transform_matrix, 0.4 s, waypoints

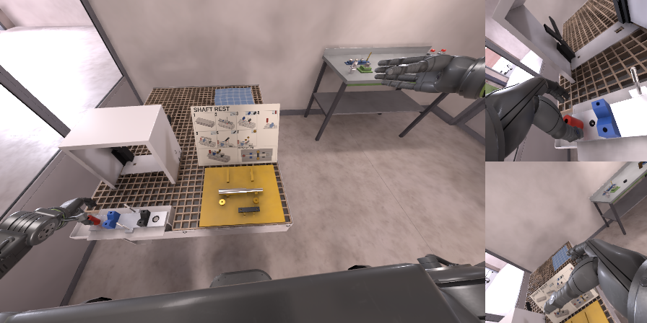R 457 -345 1454, 48 85 -21, 82 -52 -24, 81, tips 13 -10 103, 18 89 104, 3 90 105, -11 90 102, -24 88 86. L 392 514 1025, 3 3 -100, -94 -34 -4, 56, tips 13 -5 105, 20 -74 105, 6 -73 105, -8 -34 55, -18 -33 50. Base. Camera 127 -7 1600, 61 -6 -79, -10 -99 0
right matrix: 0.311 0.818 0.484 0.457 0.057 -0.524 0.850 -0.345 0.949 -0.236 -0.210 1.454; gripper: 0.081; thumb: 0.013 -0.010 0.103; index: 0.018 0.089 0.104; middle: 0.003 0.090 0.105; ring: -0.011 0.090 0.102; little: -0.024 0.088 0.086
left matrix: 0.341 -0.940 0.028 0.392 -0.940 -0.340 0.028 0.514 -0.017 -0.036 -0.999 1.025; gripper: 0.056; thumb: 0.013 -0.005 0.105; index: 0.020 -0.074 0.105; middle: 0.006 -0.073 0.105; ring: -0.008 -0.034 0.055; little: -0.018 -0.033 0.050
base: 0.000 0.000 0.000

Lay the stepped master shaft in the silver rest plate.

right matrix: 0.310 0.818 0.484 0.457 0.057 -0.524 0.850 -0.344 0.949 -0.236 -0.210 1.454
left matrix: -0.127 -0.980 0.153 0.403 -0.983 0.145 0.111 0.439 -0.131 -0.136 -0.982 1.033; ring: -0.008 -0.033 0.055; little: -0.018 -0.033 0.049
